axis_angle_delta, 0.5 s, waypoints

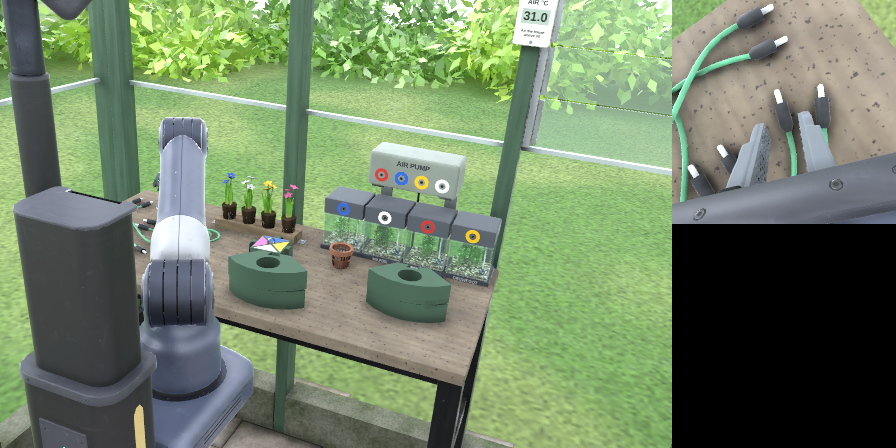R 640 435 37, 14 46 -88, 96 -29 0, 29. Base. Camera -749 -562 746, 86 30 -41, 36 -93 7

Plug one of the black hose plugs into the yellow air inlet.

position: 0.4 1.2 -2.3; rotation: 0.88 -0.48 0.01 2.3
base: 0.0 0.0 0.0
